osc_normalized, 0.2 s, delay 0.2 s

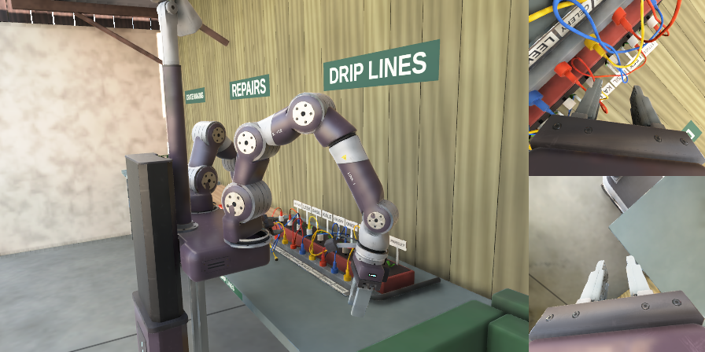R 205 -449 181, -12 19 -97, 52 85 10, 32. L 450 337 130, 91 37 -20, -6 58 81, 47. Base. Camera -368 -1096 636, 46 87 -17, 88 -48 -4

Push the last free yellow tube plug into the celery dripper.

[0.000, 0.000, 0.000, 0.000, 0.000, 0.000, 0.32, -0.034, -0.024, -0.015, 0.212, -0.003, -0.101, 0.01, 0.000, 0.000, 0.000]
